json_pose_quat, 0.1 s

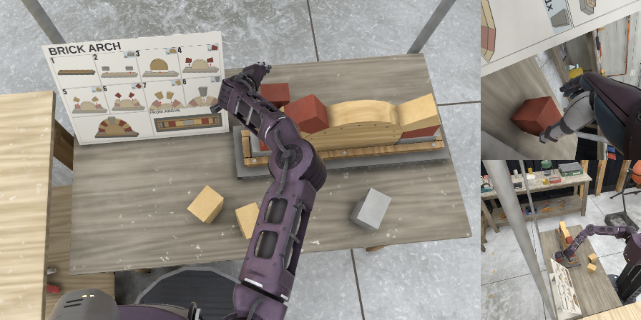R 672 -202 873, 4 -50 -87, 100 9 0, 76, tips 13 -5 105, 18 83 105, 3 83 105, -10 84 102, -23 84 88. Base. Camera 134 -161 1873, 32 1 -95, 3 -100 0
{"arm": {"position": [0.672, -0.202, 0.873], "rotation": [0.190, 0.651, 0.714, -0.174], "gripper": 0.076, "thumb": [0.013, -0.005, 0.105], "index": [0.018, 0.083, 0.105], "middle": [0.003, 0.083, 0.105], "ring": [-0.010, 0.084, 0.102], "little": [-0.023, 0.084, 0.088]}, "base": [0.000, 0.000, 0.000]}

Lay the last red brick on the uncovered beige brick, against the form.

{"arm": {"position": [0.673, -0.214, 0.855], "rotation": [0.192, 0.652, 0.713, -0.175], "index": [0.017, 0.083, 0.106], "middle": [0.003, 0.084, 0.105]}}
